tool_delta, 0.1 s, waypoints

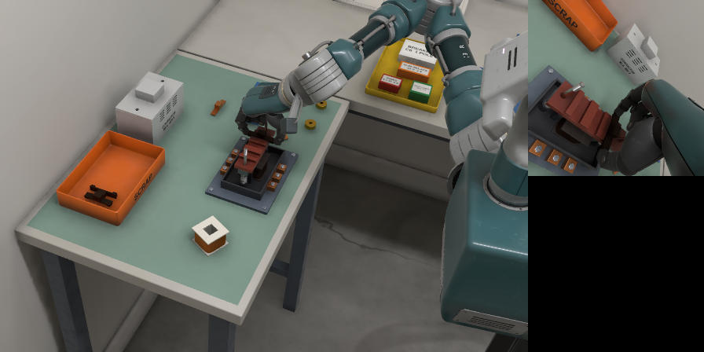R 55 889 1000, 7 98 19, -93 0 36, 33, tips 15 13 124, 15 79 126, 7 44 69, -10 40 61, -21 40 55. Base. Camera 977, 5 71 70, 100 -7 0

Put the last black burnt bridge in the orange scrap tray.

R497500484500500501486t500514498i501486498m500500498r500500498l500500500 B500500500
